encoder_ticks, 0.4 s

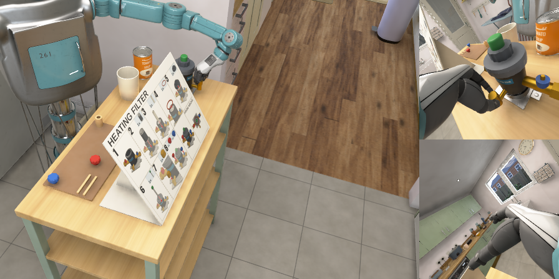R joints 47 70 19 118 -104 67 -82, 416 -378 525, 66 75 -6, 75 -65 14, 96, tips 15 -12 123, 21 106 124, 4 106 125. L joints 81 56 -73 39 117 -105 -88, 442 473 80, -22 -5 -97, -18 98 -1, 12, tips 16 -27 125, 15 -63 125, 6 -44 71. Torso joints 455. Base. Camera 1568 -367 1126, -55 45 -70, 57 82 8
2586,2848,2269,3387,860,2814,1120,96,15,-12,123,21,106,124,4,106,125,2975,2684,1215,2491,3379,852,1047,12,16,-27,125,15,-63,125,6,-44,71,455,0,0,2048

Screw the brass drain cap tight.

2582,2845,2272,3386,860,2814,1117,96,15,-12,123,21,106,124,4,106,125,2892,2953,1209,2911,3424,1288,1576,17,16,-23,124,15,-68,125,6,-44,71,456,0,0,2048
